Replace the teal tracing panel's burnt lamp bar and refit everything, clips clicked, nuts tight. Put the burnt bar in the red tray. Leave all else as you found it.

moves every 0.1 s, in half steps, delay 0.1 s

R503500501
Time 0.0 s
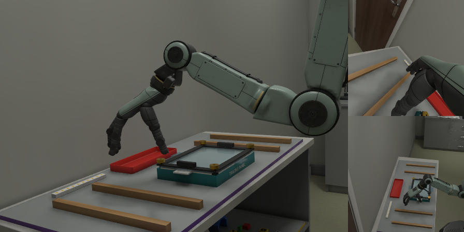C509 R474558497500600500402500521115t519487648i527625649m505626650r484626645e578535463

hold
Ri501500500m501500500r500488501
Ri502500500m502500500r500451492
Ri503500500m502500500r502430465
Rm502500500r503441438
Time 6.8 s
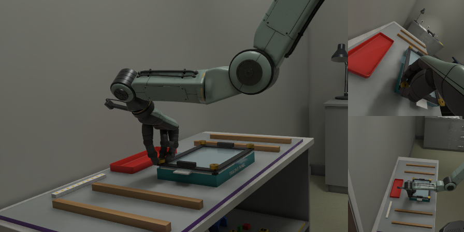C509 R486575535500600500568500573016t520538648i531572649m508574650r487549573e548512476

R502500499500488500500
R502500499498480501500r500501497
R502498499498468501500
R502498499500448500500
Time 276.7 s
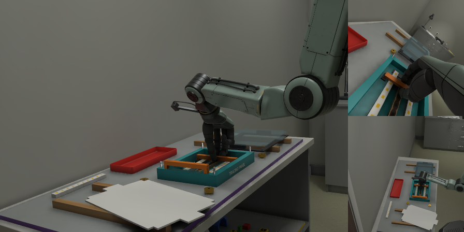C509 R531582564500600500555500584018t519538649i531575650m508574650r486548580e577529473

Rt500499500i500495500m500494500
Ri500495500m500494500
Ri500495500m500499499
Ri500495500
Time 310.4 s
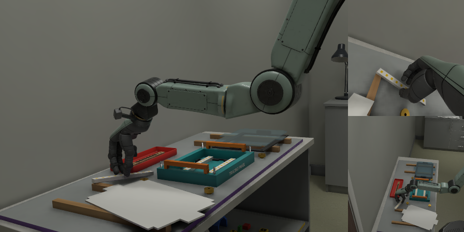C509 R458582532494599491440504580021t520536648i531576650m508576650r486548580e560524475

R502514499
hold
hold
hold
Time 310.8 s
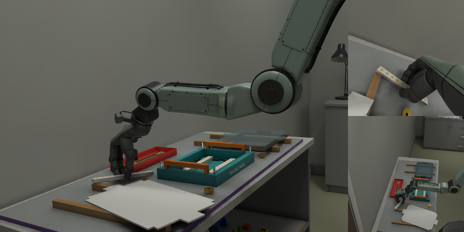C509 R458584532494599491440504580021t520536648i531576650m508576650r486548580e560524475

R503502501
Rt500502500i500498500m500499500
Rt500505500i500495500m500495500
Ri500495500
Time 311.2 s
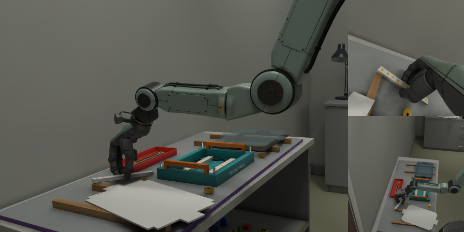C509 R458584532494599491440503580021t520536649i531576650m508576650r486548580e560524475

Rt500504500i500494500m500495500
Rt500503499i499498499m500499499
Rt501509497i499496498m500497498r500501498
Rt501515495i498494497m500495497r500500496
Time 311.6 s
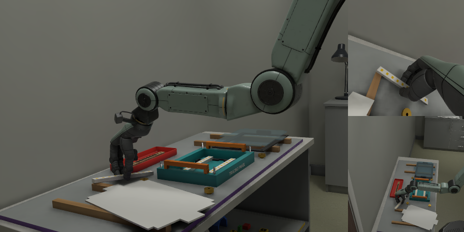C509 R458584532493599491440503580015t520538649i531572651m508572650r486548580e560524475

Rt501515495m500494497
Ri499492498r500500497
Rm499493498r500500497
Rr500500497
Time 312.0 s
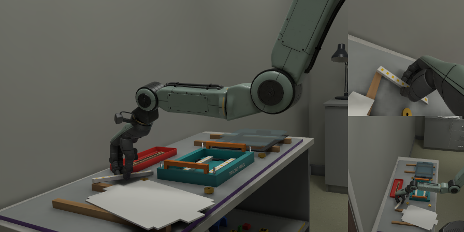C509 R458584532494599491440504580013t519540648i531572650m509573649r486548576e560524475

Rm499493497r500501497
Rt502514496r500501497
R503500501
R503492503r500501497
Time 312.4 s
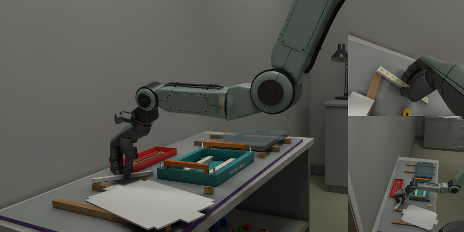C509 R458584532494599491440503580013t519540648i531572650m508572649r486549572e560524475

R503484503
R506478505504494499500
R508474506507488496500r500501498
R510474505509488495500
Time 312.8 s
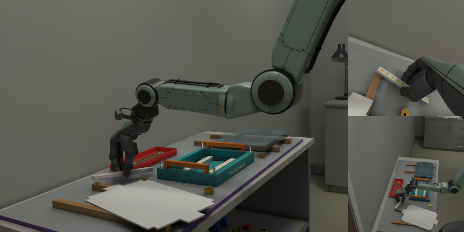C509 R458581532494600492439503579013t519540648i531572650m508572649r486550569e560524475

R510476505509488495500
R510478505508488493500
R508482506507490496500
R505490503504494499500
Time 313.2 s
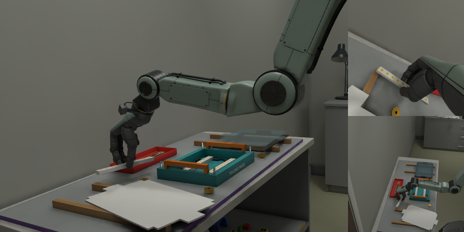C509 R460576534499600498431500573013t519540648i531572650m508572649r486551567e561524475

hold
hold
hold
R506480505500498500500
R517462507500496500500
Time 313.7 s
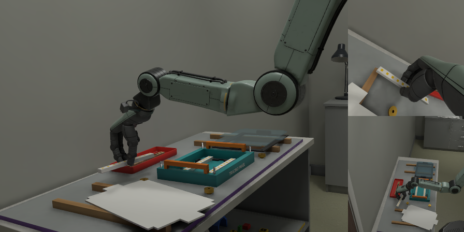C509 R461574534500600500430500571013t519540648i531572650m508572649r486551567e562524474

R548470514497494499500
R582488522497492499500
R599498529500492500500
R601502529500492500500
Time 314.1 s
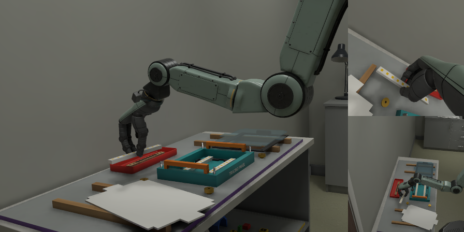C509 R471568537500600500426500568013t519540648i531572650m508572649r486551567e568526474

R601502529498492501500
R599502529499494498500
R599504528499494498500
R598504526499492498500
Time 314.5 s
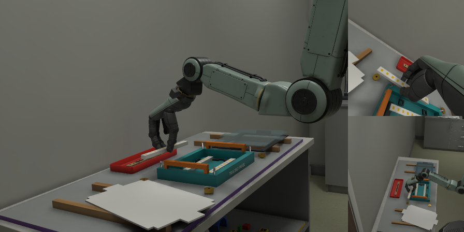C509 R493568543500600500423500563013t519540648i531572650m508572649r486551567e580530470

R598502526499492498500
R594506525500492500500
R578528522501492502500
R561548514503492501500
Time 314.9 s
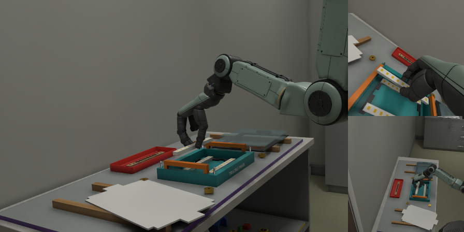C509 R515568549499600500419499559013t519540648i531572650m508572649r486551567e588531465

R531554505503494501500
R502548493503496501500
R491528490
hold
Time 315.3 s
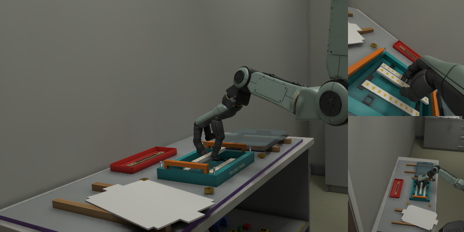C509 R524578552496600500416497554013t519540648i531572650m508572649r486551567e592532461

hold
R501502502
hold
hold
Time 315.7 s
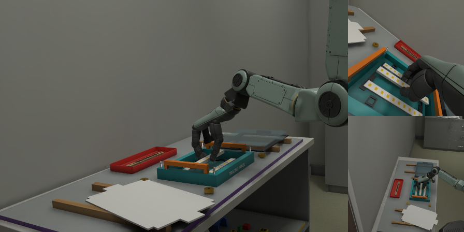C509 R523579551497600501416497554013t519540648i531572650m508572649r486551567e592532461

hold
R496502499
hold
R495502497
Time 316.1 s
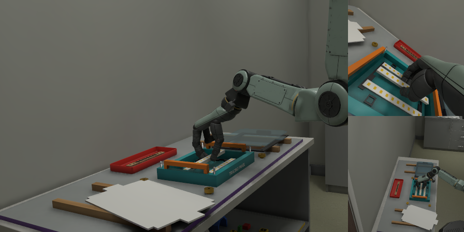C509 R523580551496600501416497554013t519540648i531572650m508572649r486551567e592532461

hold
hold
R493510492
R493518492499502498500
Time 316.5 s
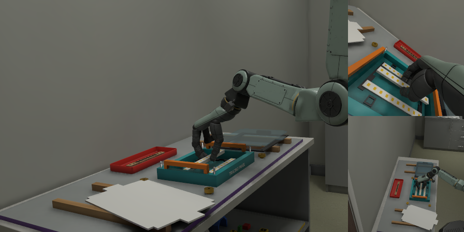C509 R523580551497600501416497554013t519540648i531572650m508572649r486551567e592532461

R494520495
R495516497499500498500
R497514497
R497514497
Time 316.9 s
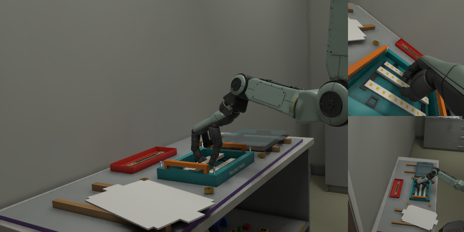C509 R522583550498600500417498555013t519540648i531572650m508572649r486551567e592532461

R497512497
R497510499
R497508499
hold
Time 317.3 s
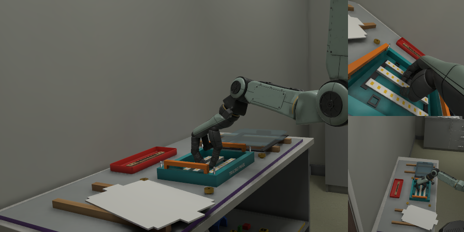C509 R522585550498600500416498555013t519540648i531572650m508572649r486551567e592532461

hold
hold
hold
R497504497
R496504495
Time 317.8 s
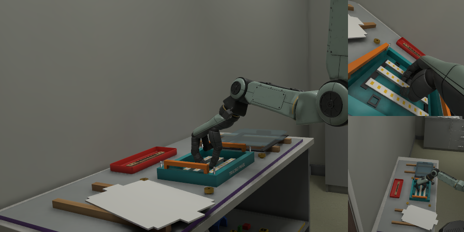C509 R522585550498600500416498555013t519540648i531572650m508572649r486551567e592532461

hold
hold
R497504499
R498502501
R500504500502500499500
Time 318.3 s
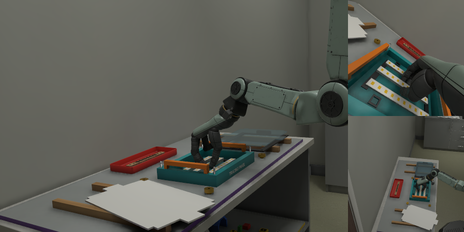C509 R522585550498600500416498555013t519540648i531572650m508572649r486551567e592532461

R501504502t502514496i498492497m500494498r500501500
hold
hold
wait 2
R498502501
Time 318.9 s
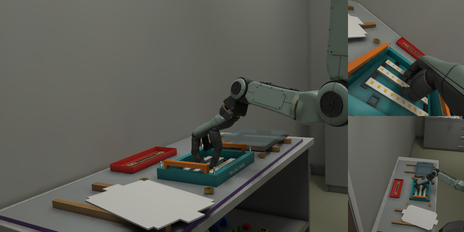C509 R522585550498600501416498555013t520540648i530572650m508572650r486552567e592532461

hold
R499502503
hold
R497504499
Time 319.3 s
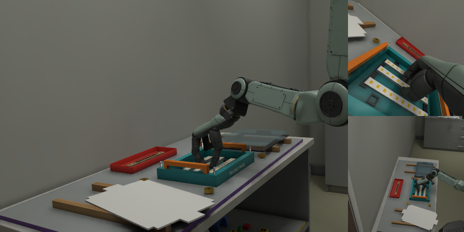C509 R522585551498600501416498555013t520540648i530572650m508572650r486552567e592532461

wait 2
Rt501507499i499496499m500497499
Rt500499500i500499500m500499500
Ri500501500m500501500
hold
Rt500499500i500501500m500501500
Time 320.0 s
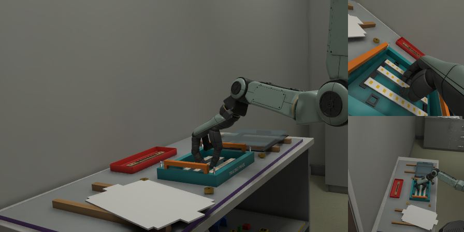C509 R522585551498600501416498555015t520539648i531573650m508573650r486552567e592532461

Ri500501500m500502500
R497504499499500498500
Rt500498500
Rm500502500
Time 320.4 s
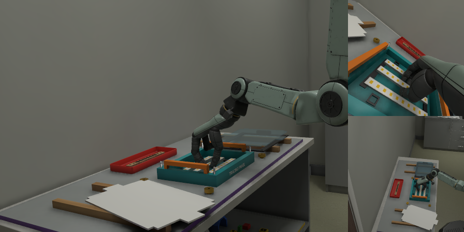C509 R523585551499600501416498555017t520538648i531574650m508574649r486552567e592532461

hold
hold
hold
R497490499t500499500m500503501
R497476499
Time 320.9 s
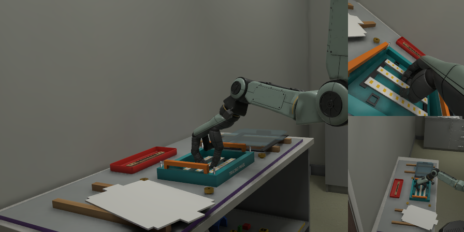C509 R523585551499600501416498555018t520537648i531574650m508574649r486552567e592532461

R497460499500506500500t500501500i500501499r500499502
R497448499500516500500t500501500i500501500m500499500r500498506
R498448501499532498500t500500501m500499500r500499506
R499454504497550497500r500499506
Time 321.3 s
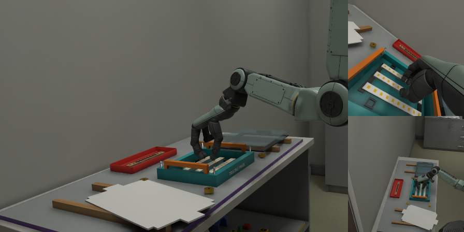C509 R523577551498600501420498560019t520537648i531575650m508577650r486551570e592532461

R507470515497558497500r500499506
R515484527499560498500r500498505
R520494538500560500500r500499504
R524500543502560499500
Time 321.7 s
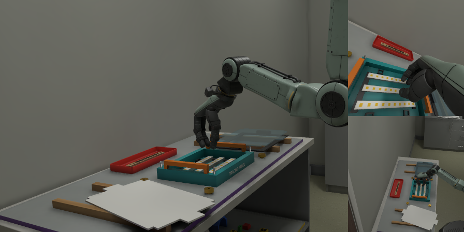C509 R525569554500600500451500587020t519537649i531575650m508576650r486549578e591532461

R526504544501560497500
R525502545499562498500
R525502545499562498500
R526502544501560497500
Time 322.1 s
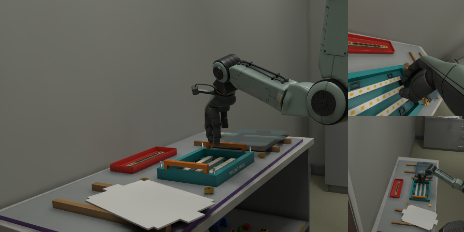C509 R531569564499600499495500600020t519537649i531575650m508576650r486549580e587531466

R526504544501560497500
R524502543499558498500
R520502536499546498500
R514502525501534497500
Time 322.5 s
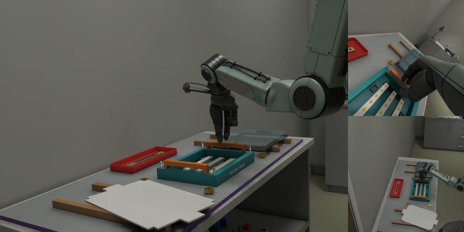C509 R537569574499600500540501592020t519537649i531575650m508576650r486549580e579529476

R506502513501518497500
R501502502499506498500
hold
hold
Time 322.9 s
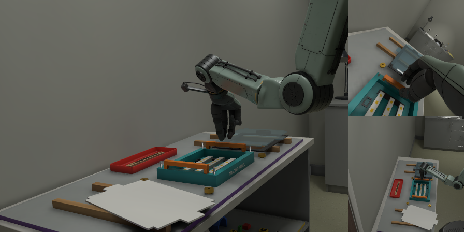C509 R540569577500600500554500584020t519537649i531575650m508576650r486549580e576527480

hold
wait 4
R498506501
R499510503t500497500i500503500m500503500
R499514504
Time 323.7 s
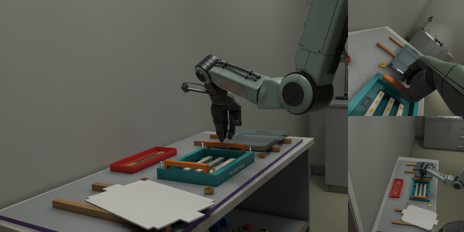C509 R540569578500600500554500584020t519537649i531575650m508576650r486549580e576527480

R501518502i500503500
R500524500
R497526499
R497516499
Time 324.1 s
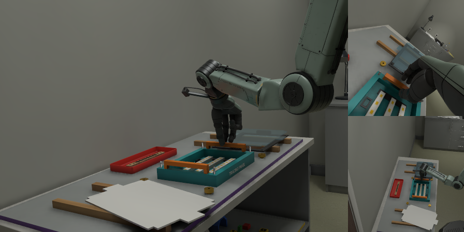C509 R540574578500600500554500584026t519534649i531579650m508579650r486549580e576527480

hold
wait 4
R497500499
hold
hold
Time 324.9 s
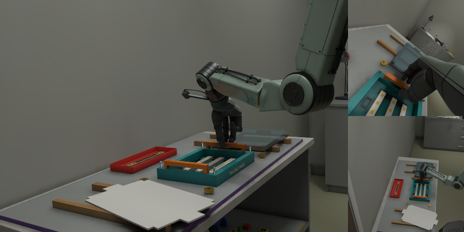C509 R540574578500600500554500584026t519534649i531579650m508579650r486549580e577527480

hold
Rt500505500i500496500m500496500
Rt500507500i500494500m500495500
Ri500494500m500495500
Rt500506500i500494500m500495500
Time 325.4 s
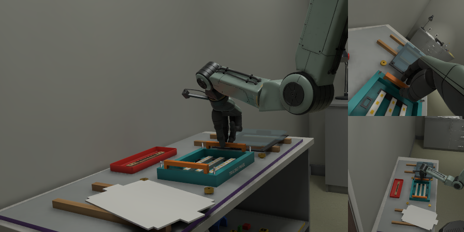C509 R540574578500600500554500584017t519539649i531574650m508575650r486549580e576527480

Rt500505500i500494500m500495500
Rt500501500i500494500m500495500
Rt501506498i499497499m500498499
Rt502517494i498493497m499495497r500500497
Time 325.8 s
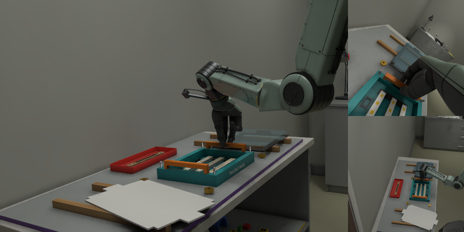C509 R540574579500600500554500584011t519540650i531570651m508570651r486549580e576527480

Rt503526490i498490495m499491495
Rt503527490i498487495m499489495r500500496
Rm499488494r500500497
Rr500500497
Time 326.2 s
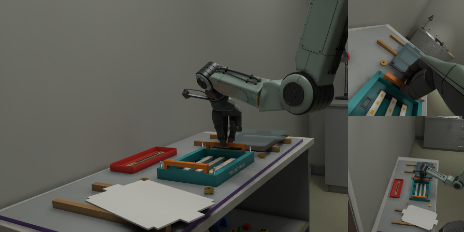C509 R540574578500600500554500584008t519543648i531570650m508571650r486549576e576527480

Rr500500497
Rr500501497
hold
R494498494r500501497
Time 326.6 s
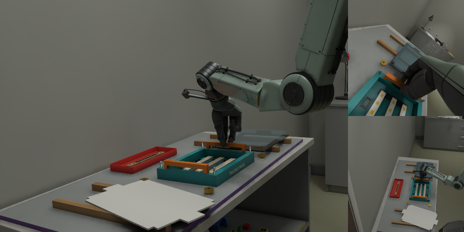C509 R540574578500600500554500584008t519543649i531570650m508571650r486549572e577527480

R486488483
R477488467r500501497
R467494449
R461504441
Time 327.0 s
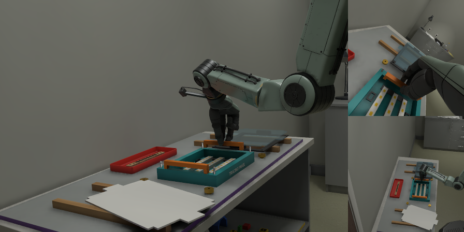C509 R537572574500600500554500584008t519543649i531570650m508571650r486551569e576527479

R462514445
R473526460
R488532483
R496528495
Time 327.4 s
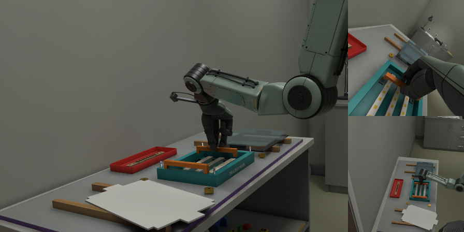C509 R530576564500600500554500584008t519543649i531570650m508571650r486551568e576529474

hold
hold
R498502501
hold
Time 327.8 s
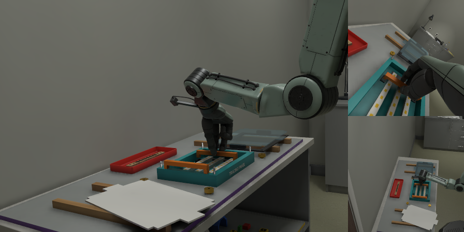C509 R531578564500600500554500584008t519543649i531570650m508571650r486551568e577529474

R497504499
R497508499
R497512499501500502500
R497512499
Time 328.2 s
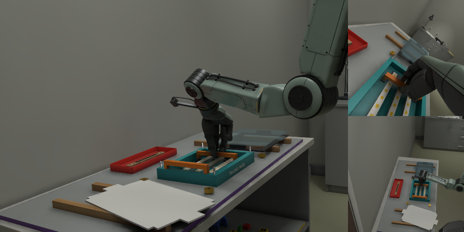C509 R530579564500600500554500584008t519543649i531570650m508571650r486551568e577529474

R499512498
R497514499
R497514497
R497514499
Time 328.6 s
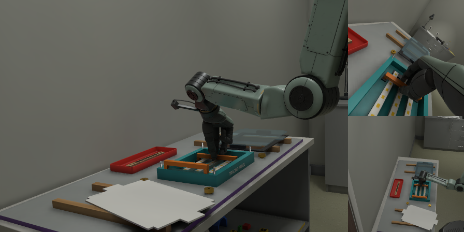C509 R530581564499600500554501584008t519543649i531570650m508571649r486551568e577529473

R497510499
hold
hold
R497502499
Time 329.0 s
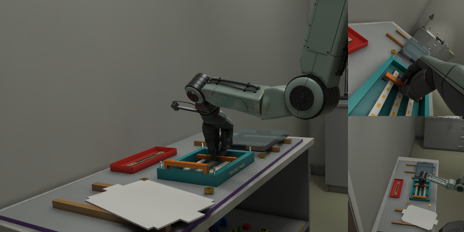C509 R530582564499600500554500584008t519543649i531570650m508570649r486551568e577529473

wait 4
R497502499t502525491i497486495r500501499
hold
hold
Rt502518494i499490497m500492497
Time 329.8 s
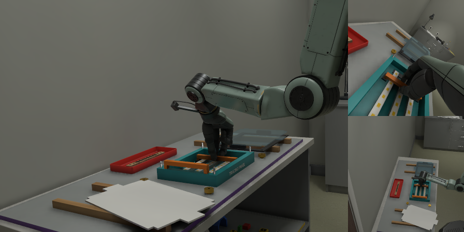C509 R530582564499600500554500584008t519543649i530570650m507570649r486552567e577529473

Rt501505498i500497499m500498499
Rt500499500i500501500m500501500
hold
Ri500501500m500501500
Rt500500499i500501500m500501500
Rt500497500i500504500m500503500
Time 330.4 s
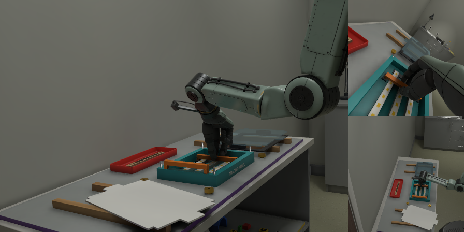C509 R530582564499600500554500584012t519540649i530572650m508572650r486552567e577529473

Rt500492500i500507500m500507500r500498504
Rt501491500i500508500m500508500r500499506
Rt501494500i500505500m500505500r500499506
Rt500498500r500499507
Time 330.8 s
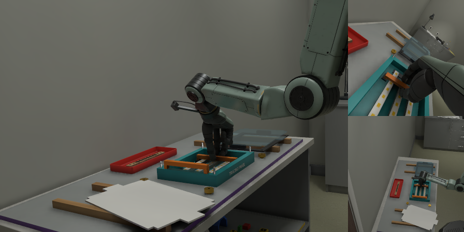C509 R530582564499600500554501584025t519534649i530578650m508578650r486550571e577529473

Rr500499506
Rr500499505
hold
Rr500499501
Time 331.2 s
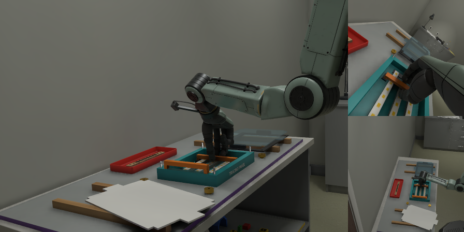C509 R530582564499600500554501584030t519532649i530580650m508580650r486549578e577529473

hold
hold
R497486499
R497468499
R494448494
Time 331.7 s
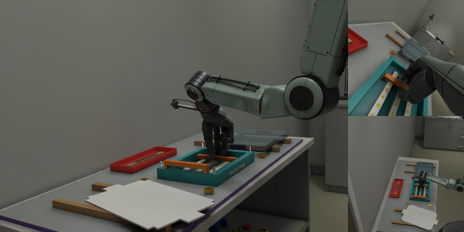C509 R530579564499600500554500584029t519532649i530580650m508580650r486548579e577529473

R488436481499500498500
R469456455
R453486431
R448502420
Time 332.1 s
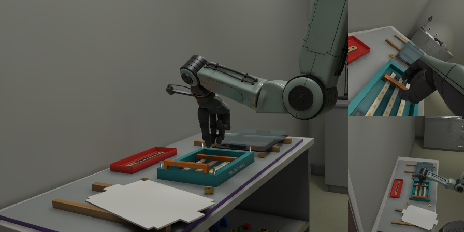C509 R526569557499600500554500584029t519532649i530580650m508580650r486548579e576529472

R447504418499500498500
R445504419
R445504419
R446504421
